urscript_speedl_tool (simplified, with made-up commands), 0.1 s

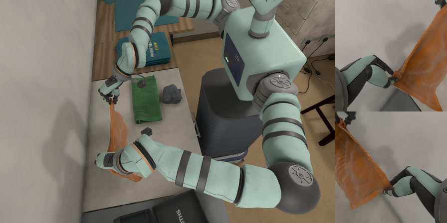R -234 534 365, -15 99 -9, -90 -17 -40, 0, tips 14 31 106, 16 43 106, 6 38 53. L -196 532 133, -18 98 1, 98 18 -3, 0, tips 12 -33 103, 14 -47 104, 6 -38 52. Base. Camera 1648, -4 86 51, 100 5 0

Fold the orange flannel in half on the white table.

right: speedl(in_tool([0.000, 0.000, 0.000, 0.00, 0.00, 0.00]), a=5)
right: rq_move(255)
right: set_thumb([0.000, 0.000, 0.000])
right: set_index([0.000, 0.000, 0.000])
right: set_middle([0.000, 0.000, 0.000])
left: speedl(in_tool([-0.013, -0.005, -0.006, 0.00, 0.00, 0.00]), a=5)
left: rq_move(255)
left: set_thumb([0.000, 0.000, 0.000])
left: set_index([0.000, 0.000, 0.000])
left: set_middle([0.000, 0.000, 0.000])
set_base([0.000, 0.000, 0.00])
